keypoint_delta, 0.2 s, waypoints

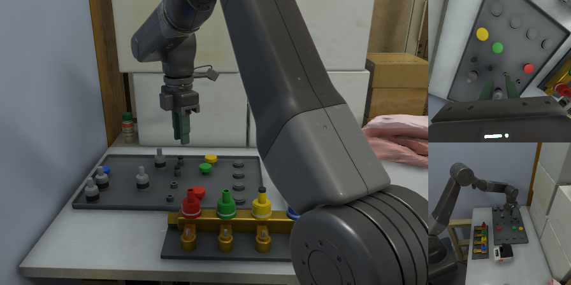R -84 353 869, 0 100 0, 52 -1 -86, 26. Base. Camera 1228, 0 39 92, 100 1 0

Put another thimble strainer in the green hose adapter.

R483527523499500500499501500 B500500500
